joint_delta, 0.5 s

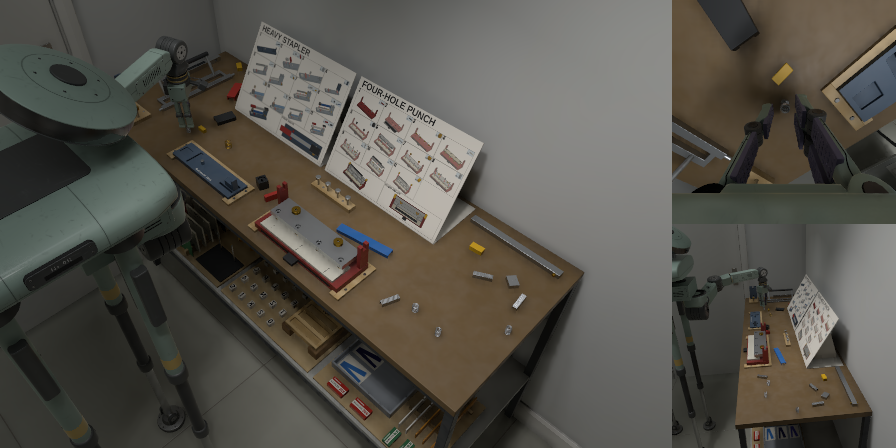R joints -86 99 90 66 82 94 64, 614 505 51, 0 0 -100, -71 -71 0, 27. Torso joints 616. Base. Camera -123 -926 1201, 48 49 -73, 71 -70 0

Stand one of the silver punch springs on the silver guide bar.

R492486508512508485499500 B500500500
